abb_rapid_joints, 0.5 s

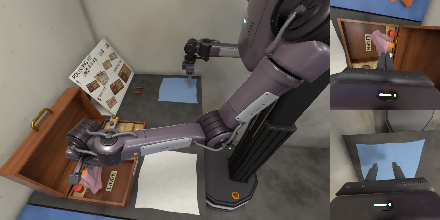R joints -27 -4 9 119 0 -91 -13, 310 -265 892, 0 0 -100, -8 100 0, 43. L joints 25 9 21 75 -36 -81 -74, 619 377 978, 34 2 -94, 94 3 34, 3. Torso joints 886. Base. Camera 295 560 1508, 15 -66 -74, -99 -16 -5
T_ROB_R: MoveAbsJ [-27.1,-4.3,8.5,119.1,-0.5,-91.5,-13.3], vmax, fine, tool0;
T_ROB_R: g_MoveTo 43.3;
T_ROB_L: MoveAbsJ [25.1,9.0,21.0,74.9,-36.1,-80.7,-74.4], vmax, fine, tool0;
T_ROB_L: g_MoveTo 3.3;
Set_torso [886.0];
Set_base [0.0,0.0,0.0];

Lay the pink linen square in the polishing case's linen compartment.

T_ROB_R: MoveAbsJ [-27.1,-4.3,8.5,119.2,-0.5,-91.5,-13.3], vmax, fine, tool0;
T_ROB_L: MoveAbsJ [27.6,12.1,16.3,66.8,-32.6,-74.5,-74.4], vmax, fine, tool0;
T_ROB_L: g_MoveTo 1.5;
